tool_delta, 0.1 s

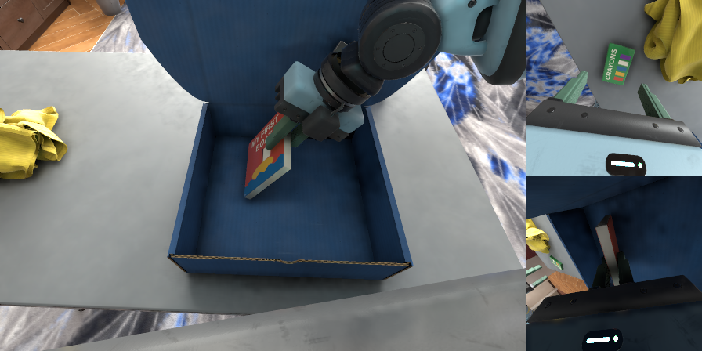R 24 317 263, -52 85 2, 85 52 -3, 14. L -498 310 142, 0 100 -1, 55 1 84, 91. Base. Head -9 57. Camera 409, 0 84 54, 100 0 0

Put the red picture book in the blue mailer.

R500505502505501500494 L500500500 E500500
